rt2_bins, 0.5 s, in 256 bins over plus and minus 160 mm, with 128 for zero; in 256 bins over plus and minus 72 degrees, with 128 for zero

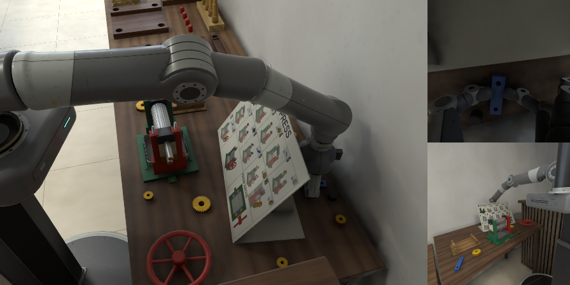R 758 224 3, 1 2 -100, 0 100 2, 18, tips 0 -24 157, 30 122 159, 0 17 159, -30 119 162. Base. Camera 532 -427 845, -6 68 -73, 100 9 0

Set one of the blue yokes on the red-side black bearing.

0 128 128 143 128 128 128 251 128 134 125 128 118 135 128 122 124 128 120 135 128 128 128
